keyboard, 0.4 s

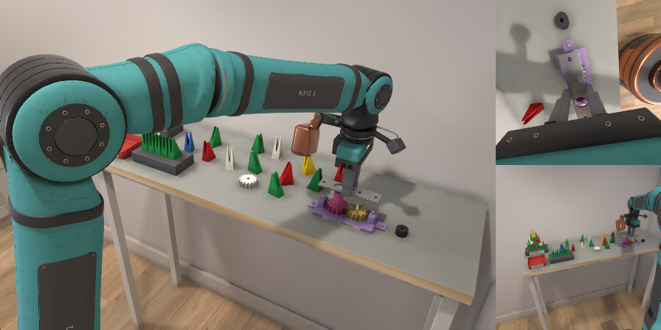R 221 503 735, 0 100 0, -51 0 -86, 31. Camera 587, 0 52 86, 100 1 0

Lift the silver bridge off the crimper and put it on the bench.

> a30 f19 s49 x11
